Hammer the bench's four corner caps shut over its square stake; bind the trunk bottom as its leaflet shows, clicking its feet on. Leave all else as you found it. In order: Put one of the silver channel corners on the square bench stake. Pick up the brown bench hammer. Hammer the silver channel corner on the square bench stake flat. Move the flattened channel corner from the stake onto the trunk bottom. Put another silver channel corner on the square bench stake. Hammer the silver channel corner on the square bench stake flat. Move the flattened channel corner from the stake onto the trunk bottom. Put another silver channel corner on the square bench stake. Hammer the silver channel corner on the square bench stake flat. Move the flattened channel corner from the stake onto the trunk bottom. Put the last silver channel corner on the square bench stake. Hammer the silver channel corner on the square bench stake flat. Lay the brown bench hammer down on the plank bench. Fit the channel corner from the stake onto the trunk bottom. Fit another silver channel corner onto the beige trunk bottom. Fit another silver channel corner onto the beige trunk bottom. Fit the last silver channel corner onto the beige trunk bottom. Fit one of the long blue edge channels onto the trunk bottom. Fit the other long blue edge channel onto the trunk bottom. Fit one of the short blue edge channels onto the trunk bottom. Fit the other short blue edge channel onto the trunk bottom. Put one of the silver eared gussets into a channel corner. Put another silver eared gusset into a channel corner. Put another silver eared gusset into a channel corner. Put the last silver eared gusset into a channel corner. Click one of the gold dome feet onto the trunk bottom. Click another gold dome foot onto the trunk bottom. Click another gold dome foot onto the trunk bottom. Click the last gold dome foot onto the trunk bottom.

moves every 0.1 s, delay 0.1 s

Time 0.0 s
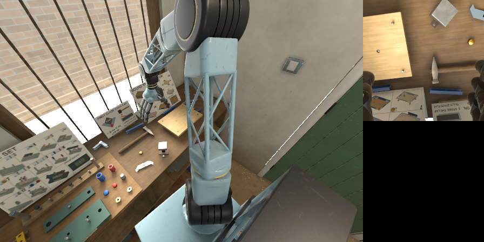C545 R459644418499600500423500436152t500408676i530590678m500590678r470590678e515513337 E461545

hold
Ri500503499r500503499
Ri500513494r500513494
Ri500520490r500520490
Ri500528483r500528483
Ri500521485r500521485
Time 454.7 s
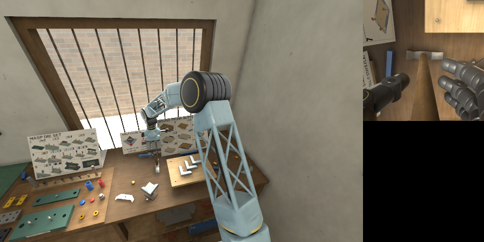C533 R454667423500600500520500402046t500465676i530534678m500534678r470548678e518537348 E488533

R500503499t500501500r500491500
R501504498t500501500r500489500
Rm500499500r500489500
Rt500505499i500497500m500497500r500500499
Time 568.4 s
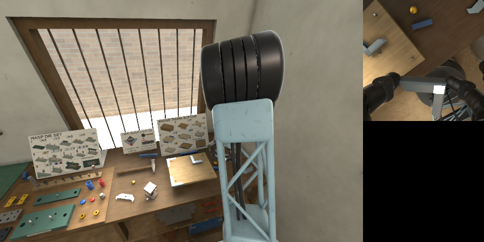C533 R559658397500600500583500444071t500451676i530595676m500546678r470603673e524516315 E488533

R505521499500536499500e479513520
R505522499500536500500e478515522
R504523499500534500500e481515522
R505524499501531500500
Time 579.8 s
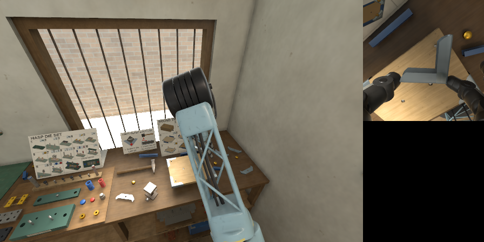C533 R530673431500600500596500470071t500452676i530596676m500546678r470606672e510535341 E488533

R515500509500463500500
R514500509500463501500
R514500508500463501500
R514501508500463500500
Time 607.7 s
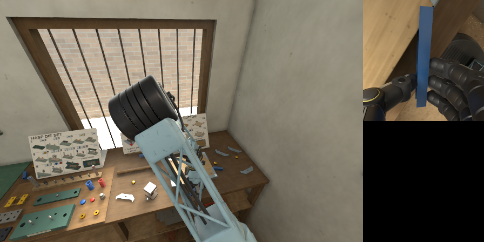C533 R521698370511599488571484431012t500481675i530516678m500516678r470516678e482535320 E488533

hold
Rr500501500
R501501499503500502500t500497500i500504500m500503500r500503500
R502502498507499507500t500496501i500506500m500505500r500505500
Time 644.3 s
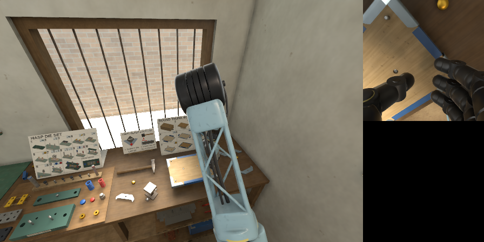C533 R543683409493599491591503459028t500473676i530525678m500525678r470524679e517531340 E488533

R501489496500472504500e526488492
R501487497501472504500e525488491
R502486498502472503500e525488490
R503484499502472503500e524488488
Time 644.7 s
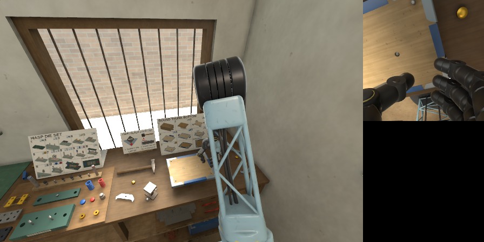C533 R543678408492599490600508499028t500473676i530525678m500525678r470524679e527526336 E488533

R504484499503472503500e523490488
R504483500503473502500e521490486
R504482500503473501500e520490486
R504482501503474501500e518491486
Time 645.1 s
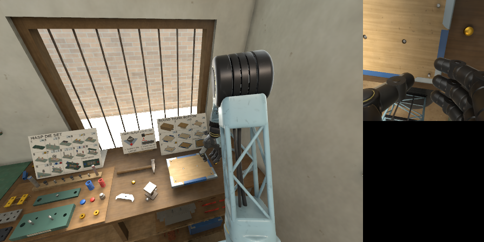C533 R545671408493599491594509534028t500473676i530525678m500525678r470524679e534523332 E488533

R504482502503475501500e516491486
R505483502504477500500e514492486
R505483502504478500500e513492486
R505484501503480499500e511493487
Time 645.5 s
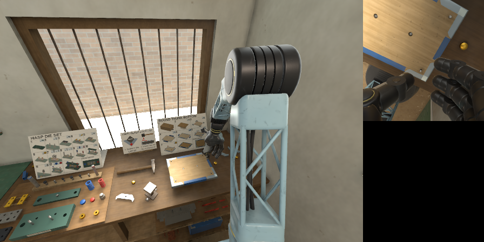C533 R547664408495600495576507565028t500473676i530525678m500525678r470524679e541519326 E488533

R505485502503482499500e509494488
R504487502502484499500e508495489
R503488501502486499500e506496490
R503489501502488498500e505496491
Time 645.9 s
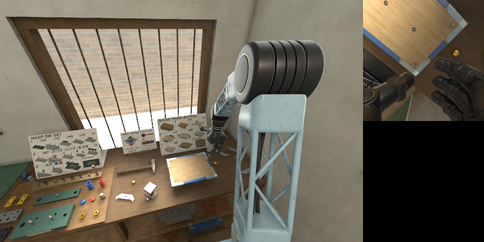C533 R549657409498600498555503583028t500473676i530525678m500525678r470524679e545516320 E488533

R503492501502490498500
R502494501501493499500
R501496501500496500500
hold
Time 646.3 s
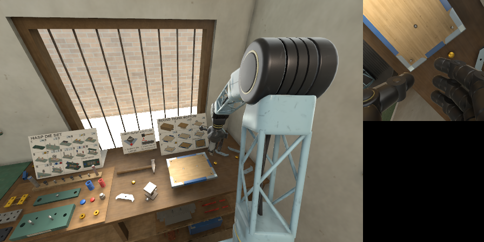C533 R550655410500600500546500589028t500473676i530525678m500525678r470524679e546515318 E488533

hold
hold
B500500502
B500500505
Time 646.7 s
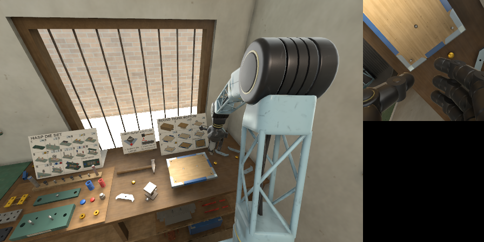C533 R549655410500600500546500589028t500473676i530525678m500525678r470524679e546515318 E488533

B500500511
B500500518
B500500524
B500500529
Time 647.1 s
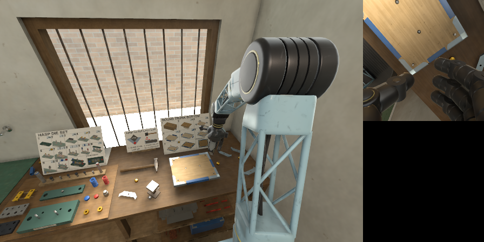C533 R549655410500600500546500589028t500473676i530525678m500525678r470524679e546515318 E488533

R499500500 B500500535
B500500541
B500500546
B500500550
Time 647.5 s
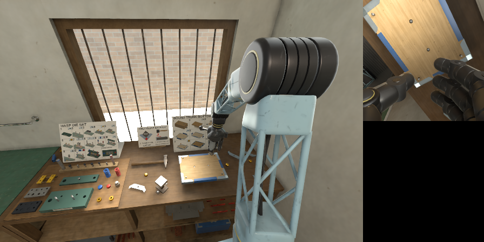C533 R549655410500600500546500589028t500473676i530525678m500525678r470524679e546515318 E488533

B500500555
B500500560
R499500499 B500500564
B500500568
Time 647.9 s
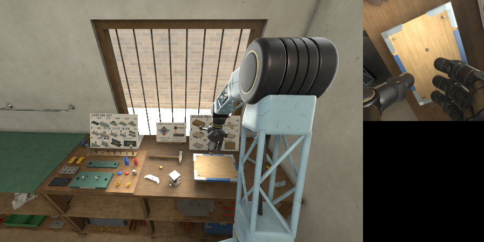C533 R549655410500600500546500589028t500473676i530525678m500525678r470524679e548515318 E488533

B500500571
B500500575
B500500578
B500500580
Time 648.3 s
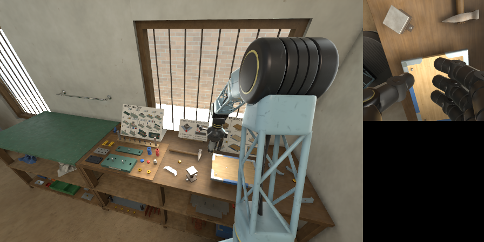C533 R549655409500600500546500589028t500473676i530525678m500525678r470524679e548515318 E488533

B500500582
R500500500500499500500 B500500583
B500500585
B500500585
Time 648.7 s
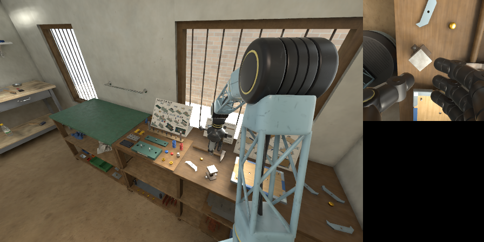C533 R549655409500600499545501589028t500473676i530525678m500525678r470524679e546515318 E488533

B500500586
B500500586
B500500586
B500500584
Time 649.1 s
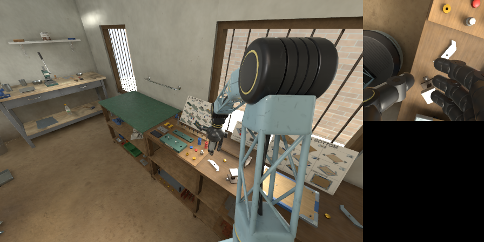C533 R549655409500600499545501589028t500473676i530525678m500525678r470524679e546515318 E488533

R500499500 B500500583
B500500581
B500500579
B500500577
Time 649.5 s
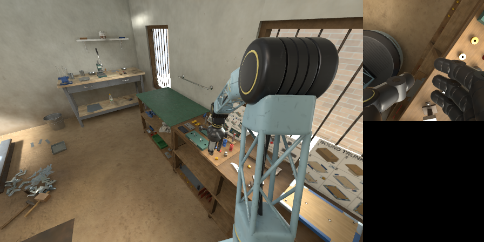C533 R549655410500600499545501589028t500473676i530525678m500525678r470524679e546515318 E488533

B500500574
B500500571
B500500567
B500500563
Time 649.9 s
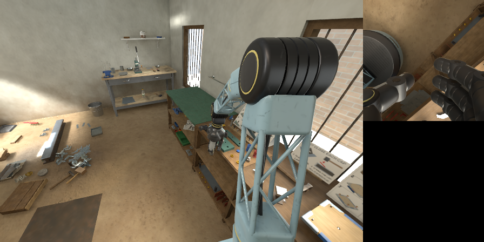C533 R549655410500600499545500589028t500473676i530525678m500525678r470524679e546515318 E488533

B500500558
R501500500 B500500554
B500500550
B500500545
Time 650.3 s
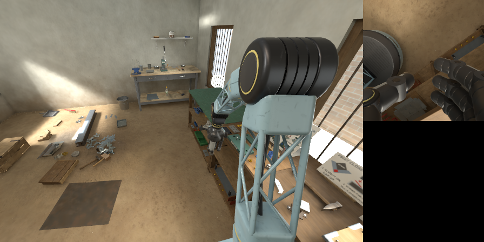C533 R549655410500600499545500589028t500473676i530525678m500525678r470524679e547515318 E488533

B500500539
B500500533
R501500500 B500500527
B500500522
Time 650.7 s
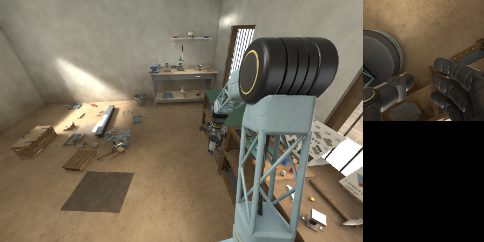C533 R549655410500600500545500589028t500473676i530525678m500525678r470524679e546515318 E488533

R501500500501501500500 B500500516
R501500500 B500500510
hold
B504500501
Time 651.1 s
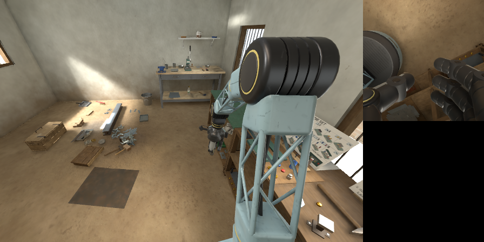C533 R550655410500600500546500589028t500473676i530525678m500525678r470524679e546515318 E488533

B512500500
B522500500
B531500500
B540500499
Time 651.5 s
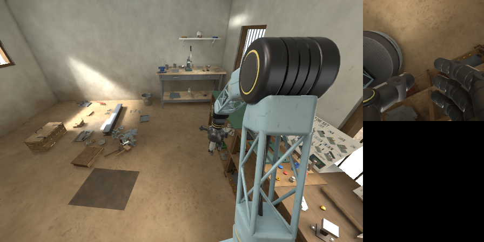C533 R549655410500600501546499589028t500473676i530525678m500525678r470524679e546515318 E488533

B547500499
B554500500
B560500500
B566500500
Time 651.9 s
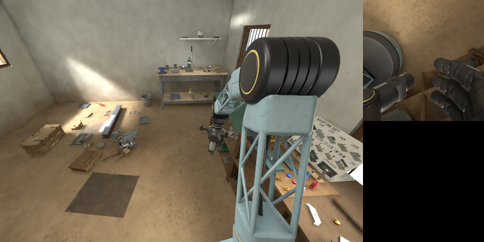C533 R549655410500600501546500589028t500473676i530525678m500525678r470524679e547515315 E488533

B570500500
B573500500
B574500500
B574500500
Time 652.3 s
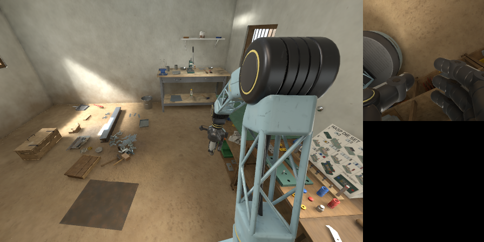C533 R550655410500600500546500589028t500473676i530525678m500525678r470524679e546515318 E488533

B573500500
B571500500
B568500500
B563500500
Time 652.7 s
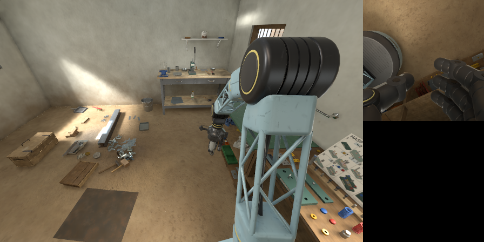C533 R550655410500600500546500589028t500473676i530525678m500525678r470524679e546515317 E488533

B557500500
B551500500
B544500500
B535500500
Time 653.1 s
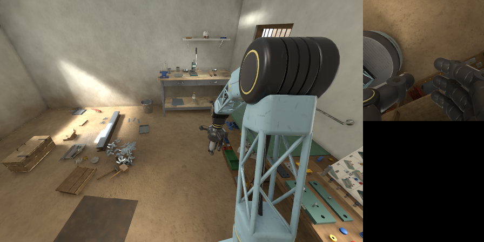C533 R550655410500600500546500589028t500473676i530525678m500525678r470524679e546515317 E488533

B526500500
R500499498500500500500 B517500500
B508500500
B503500497
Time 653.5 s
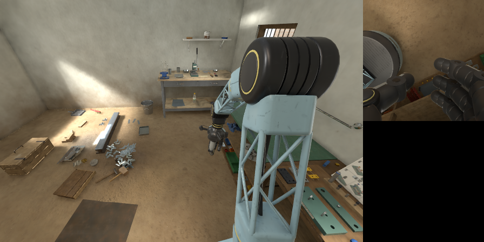C533 R550655409500600500546500589028t500473676i530525678m500525678r470524679e547515317 E488534

B502499491
B505499483
B508499475
R501500501 B510499468
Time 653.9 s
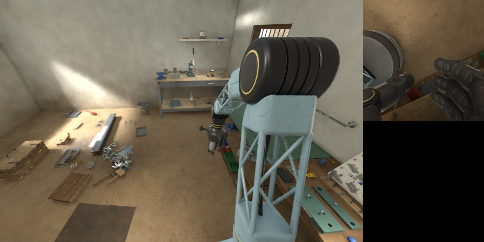C533 R549655410500600500546500589028t500473676i530525678m500525678r470524679e546515318 E488533

R502500501 B512499461
R502500500 B514499455
B517499449
B519499444
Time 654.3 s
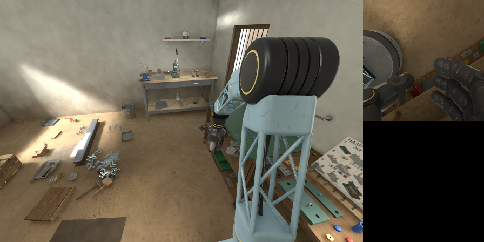C533 R550655410500600500546500589028t500473676i530525678m500525678r470524679e546515317 E488533

B520498438
B522498433
B523498429
R501500500 B525498427
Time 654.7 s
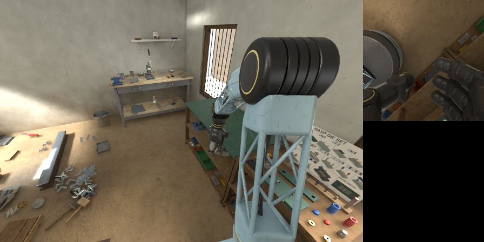C533 R550655410500600500546500589028t500473676i530525678m500525678r470524679e545515317 E488533

B525498423
B526498421
B526497418
B527497417
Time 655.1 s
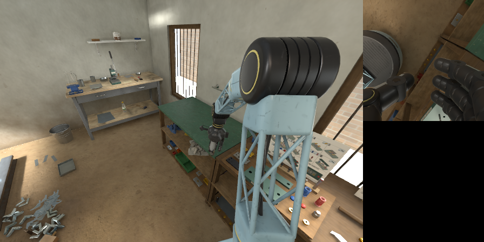C533 R550655410500600500546500589028t500473676i530525678m500525678r470524679e547515318 E488533

B527497418
B527497420
B526497420
B526498422
